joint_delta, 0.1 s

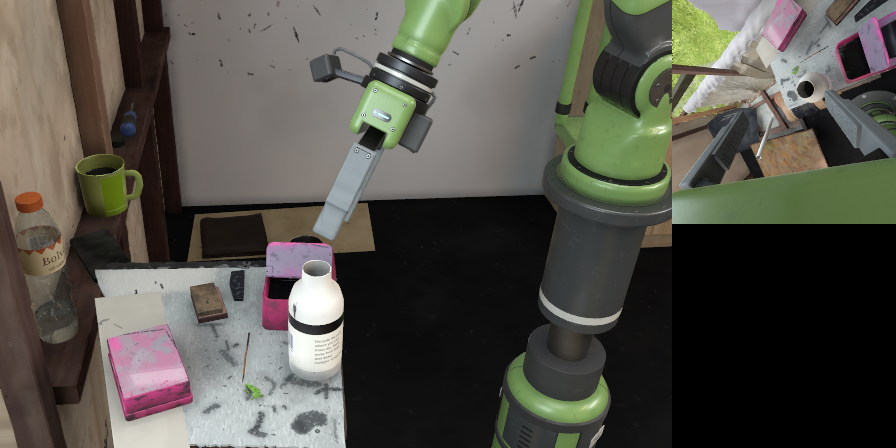R joints -20 13 132 47 11 -14, 359 164 218, 42 28 -86, -19 -90 -39, 104. Camera 399 790 608, -5 -84 -54, -100 4 3

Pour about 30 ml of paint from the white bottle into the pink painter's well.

R370535530717308510500
